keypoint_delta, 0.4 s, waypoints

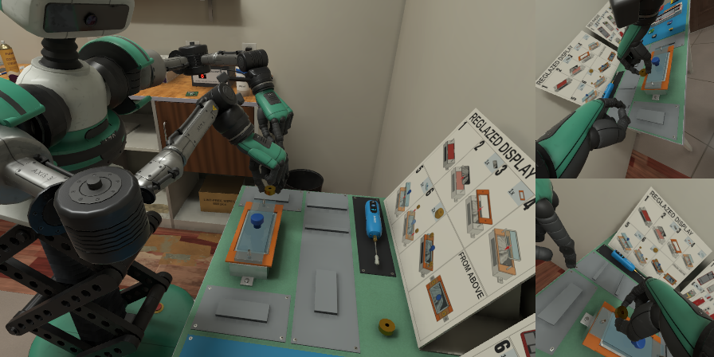R 8 414 666, 0 100 0, 99 0 -15, 9, tips 15 30 124, 15 65 125, 7 45 63, -10 42 56, -22 41 51. L 11 394 849, 0 100 1, -58 0 81, 0, tips 33 -78 95, 29 -110 121, 5 -40 64, -10 -38 59, -22 -38 54. Base. Camera 513, 0 51 86, 100 -1 0

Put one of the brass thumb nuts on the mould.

R486518515509500500491500504t501509498i502491498r501499501l501499501 L499500500502500499502499499t500499499m500500500r500500500l500501501 B500500500
